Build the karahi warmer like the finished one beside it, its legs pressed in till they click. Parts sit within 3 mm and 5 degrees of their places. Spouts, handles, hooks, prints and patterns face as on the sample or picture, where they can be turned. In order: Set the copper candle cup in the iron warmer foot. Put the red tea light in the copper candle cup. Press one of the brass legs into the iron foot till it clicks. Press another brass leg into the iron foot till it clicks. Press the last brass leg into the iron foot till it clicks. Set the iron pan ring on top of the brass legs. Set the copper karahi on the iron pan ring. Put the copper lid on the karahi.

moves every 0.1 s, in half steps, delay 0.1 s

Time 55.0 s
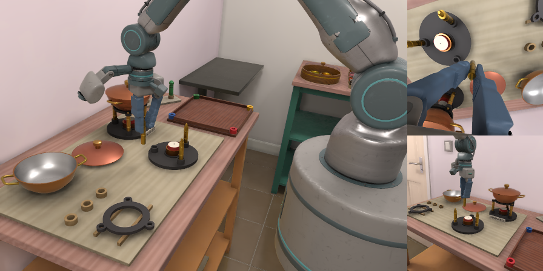C527 R469607466500600500421499438013e531475439

R522522537502504498500
R511520515502502500500
R504512502
R502504498
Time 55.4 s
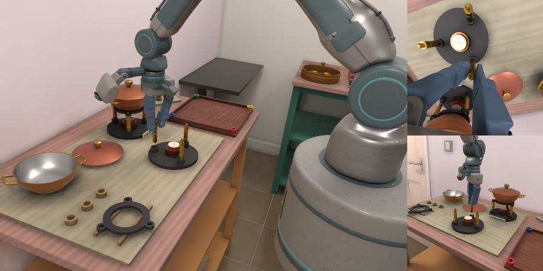C527 R473612472500600500420500440013e530478442

R502500500
hold
R502498500
hold
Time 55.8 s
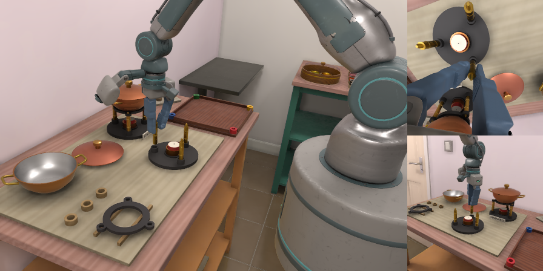C527 R473612473500600500420500440013e530478442

hold
hold
hold
R500498496
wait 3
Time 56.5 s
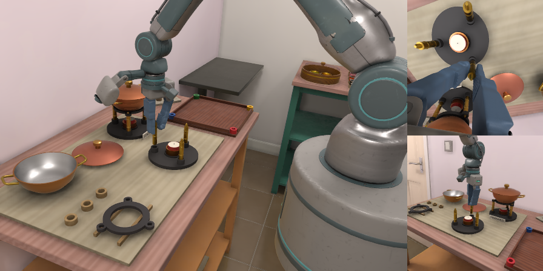C527 R473612472500600500420500440013e530478442

R502502500
R502510502
R502518502
R502522500
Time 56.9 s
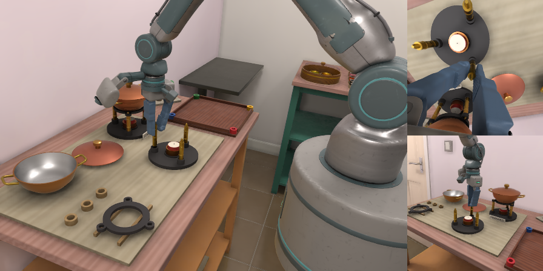C527 R473615473500600500420500440013e529480443

R502522498
R502522498
R502518500
R502514500
